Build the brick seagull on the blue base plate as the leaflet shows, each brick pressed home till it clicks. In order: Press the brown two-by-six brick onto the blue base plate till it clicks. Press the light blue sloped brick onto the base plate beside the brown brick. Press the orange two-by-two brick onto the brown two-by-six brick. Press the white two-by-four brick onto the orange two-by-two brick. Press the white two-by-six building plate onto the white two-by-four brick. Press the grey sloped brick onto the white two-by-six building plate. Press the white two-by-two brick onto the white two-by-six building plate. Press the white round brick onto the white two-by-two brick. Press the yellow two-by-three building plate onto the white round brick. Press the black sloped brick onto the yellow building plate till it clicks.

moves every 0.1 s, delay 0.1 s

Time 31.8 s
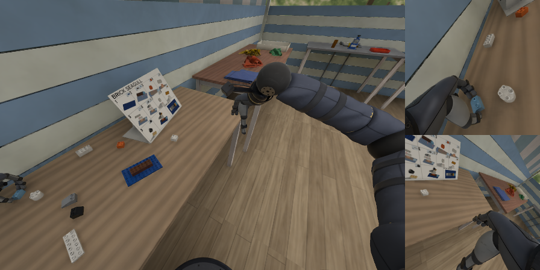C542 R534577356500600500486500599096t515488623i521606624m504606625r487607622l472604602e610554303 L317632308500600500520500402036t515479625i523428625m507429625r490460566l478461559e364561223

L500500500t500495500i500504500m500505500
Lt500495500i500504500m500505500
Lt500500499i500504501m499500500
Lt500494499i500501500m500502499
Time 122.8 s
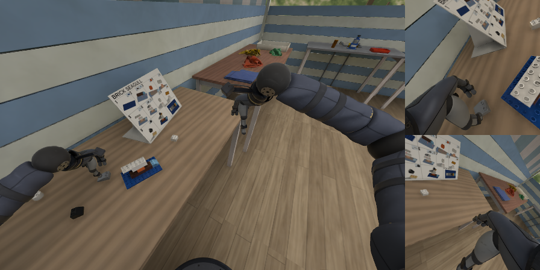C542 R534577356500600500486500599096t515488623i521606624m504606625r487607622l472604602e610554303 L393624331500600500533500406044t515483624i524424625m506424625r490460566l478461559e372586233

L499516498
L499517499500501500500
L499515500
L500512500t500496500i500504500m500504500
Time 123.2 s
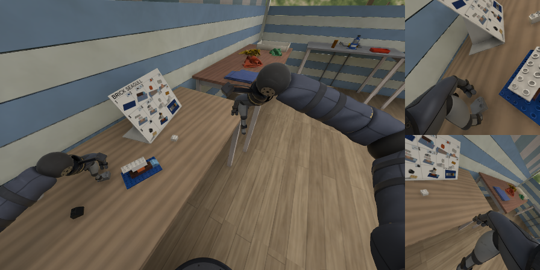C542 R534577356500600500486500599096t515488623i521606624m504606625r487607622l472604602e610554303 L393630331500600500532500405044t515483624i524424625m506424625r490460566l478461559e372588232

L500508500t500495500i500505500m500505500
L500505500i500505500m500505500
Lt500496500i500505500m500505500
Lt500496500i500505500m500505500
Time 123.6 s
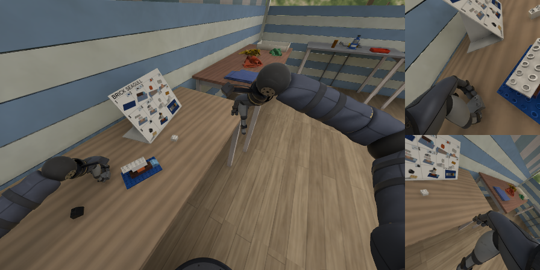C542 R534577356500600500486500599096t515488623i521606624m504606625r487607622l472604602e610554303 L393633331500600500532500405033t515478624i524430625m506430625r490460566l478461559e373589231

Lt500496500i500505500m500505500
Lt500501500i500506500m500505500
Lt500496499i500502499m500501499
Lt500490498i499503499m500502499r500500498l501500498
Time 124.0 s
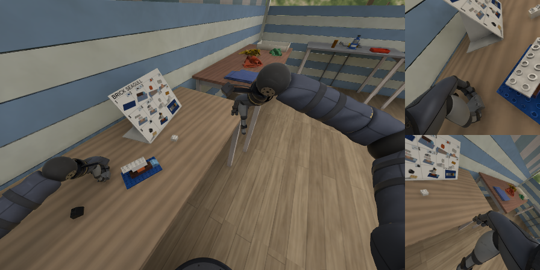C542 R534577356500600500486500599096t515488623i521606624m504606625r487607622l472604602e610554303 L393633331500600500532500405029t515478625i524434626m506434626r490460566l478461559e373589231

Lt501484496i499503498m500503498r500500497
L500496500500497500500t501486497i499505499m500505498l501500497
L500491500500494500500i499507498m499507497r500500497
L502485504500494500500m499507498r500500497l501500498
